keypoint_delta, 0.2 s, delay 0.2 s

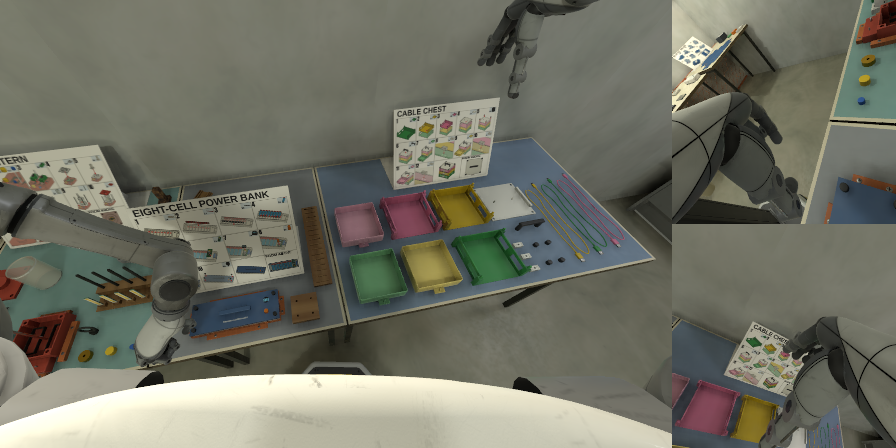R 301 229 498, 0 100 0, 1 0 100, 104, tips 9 -10 133, 25 112 135, 6 113 135, -11 113 131. L -387 664 110, -2 100 -1, 56 2 83, 30, tips 14 -19 123, 16 -83 124, 7 -47 80, -11 -43 71. Base. Camera 784, 0 82 57, 100 0 0

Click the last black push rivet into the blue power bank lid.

R500500500t500500500m500500500 L503473477501499498507500505t500500500i500500500m500500500r500500500 B500500500
